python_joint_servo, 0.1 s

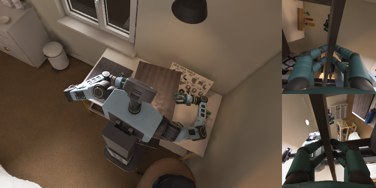R joints 34 44 -47 68 144 -101 83, 400 -166 1166, -43 90 1, -13 -5 -99, 7, tips 18 -15 131, 19 9 129, -19 14 131, -19 -10 130. L joints -39 49 5 117 141 -64 78, 299 159 1165, 18 -98 2, 12 4 99, 7, tips 18 16 130, 19 -7 129, -19 -12 130, -19 12 130. Torso joints 933. Base. Camera -253 -136 2448, 38 14 -91, 52 -85 8
right.servo_j([0.602, 0.770, -0.827, 1.190, 2.513, -1.769, 1.446])
right.gripper.move(0.007)
right.move_thumb(0.018, -0.015, 0.131)
right.move_index(0.019, 0.009, 0.129)
right.move_middle(-0.019, 0.014, 0.131)
right.move_ring(-0.019, -0.010, 0.130)
left.servo_j([-0.685, 0.850, 0.095, 2.046, 2.468, -1.116, 1.366])
left.gripper.move(0.007)
left.move_thumb(0.018, 0.016, 0.130)
left.move_index(0.019, -0.007, 0.129)
left.move_middle(-0.019, -0.012, 0.130)
left.move_ring(-0.019, 0.012, 0.130)
torso.move(0.933)
base.move(0.000, 0.000, 0.000)

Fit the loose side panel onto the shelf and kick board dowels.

right.servo_j([0.600, 0.774, -0.824, 1.199, 2.509, -1.764, 1.443])
right.gripper.move(0.000)
right.move_thumb(0.018, -0.006, 0.127)
right.move_index(0.019, -0.002, 0.122)
right.move_middle(-0.019, 0.000, 0.124)
right.move_ring(-0.019, 0.002, 0.123)
left.servo_j([-0.689, 0.854, 0.099, 2.050, 2.468, -1.113, 1.375])
left.gripper.move(0.000)
left.move_thumb(0.018, 0.007, 0.126)
left.move_index(0.019, 0.004, 0.122)
left.move_middle(-0.019, 0.001, 0.123)
left.move_ring(-0.019, 0.000, 0.123)
